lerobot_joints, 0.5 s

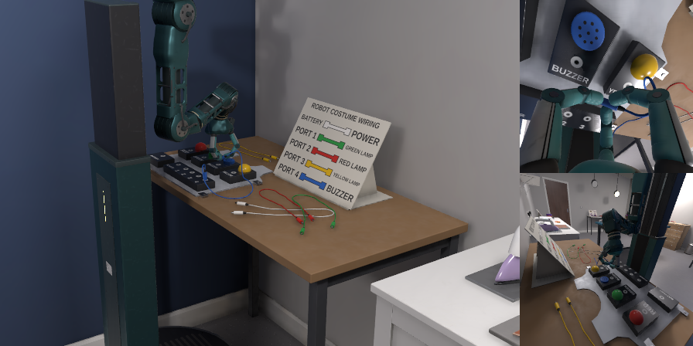R joints -20 -10 120 29 -98 115, 297 111 71, 1 -16 -99, 3 -99 16, 12, tips 0 -14 137, 11 6 136, -14 8 136. Torso joints 812. Base. Camera -830 -1921 825, 50 80 -33, 85 -53 0
{"j1.pos": -19.8, "j2.pos": -10.3, "j3.pos": 120.1, "j4.pos": 29.5, "j5.pos": -98.1, "j6.pos": 115.3, "grip.pos": 8, "thumb_x.pos": 0.0, "thumb_y.pos": -14.1, "thumb_z.pos": 136.6, "index_x.pos": 11.2, "index_y.pos": 6.5, "index_z.pos": 135.5, "middle_x.pos": -13.6, "middle_y.pos": 7.9, "middle_z.pos": 136.5, "t1.pos": 811.9, "forward.pos": 0.0, "left.pos": 0.0, "turn_left.pos": 0.0}

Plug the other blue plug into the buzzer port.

{"j1.pos": -19.8, "j2.pos": -10.8, "j3.pos": 117.3, "j4.pos": 29.5, "j5.pos": -94.9, "j6.pos": 113.7, "grip.pos": 0, "thumb_x.pos": 0.0, "thumb_y.pos": -9.1, "thumb_z.pos": 132.6, "index_x.pos": 5.2, "index_y.pos": 3.5, "index_z.pos": 131.5, "middle_x.pos": -5.6, "middle_y.pos": 2.9, "middle_z.pos": 131.5, "t1.pos": 811.8, "forward.pos": 0.0, "left.pos": 0.0, "turn_left.pos": 0.0}
